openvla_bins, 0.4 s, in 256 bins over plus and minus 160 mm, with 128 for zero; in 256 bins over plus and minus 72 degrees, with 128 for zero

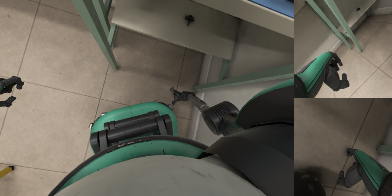R 210 26 921, -32 61 73, 28 -67 69, 85, tips 17 28 107, 24 135 107, 4 120 123, -9 40 66, -21 39 60. L -460 -18 405, -13 2 99, -45 89 -7, 16, tips 17 -25 106, 17 -69 108, 7 -44 74, -10 -40 66, -21 -39 59. Base. Head -15 59. Camera 942, 13 -2 -99

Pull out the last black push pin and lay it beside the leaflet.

129 128 123 128 128 128 229 128 128 128 128 128 128 128 126 129 128 128 128 128 128 128 128 128 128 128 128 128 41 128 128 128 128 128 128 128 128 128 128 128 128 128 128 128 128 128 128 128 128
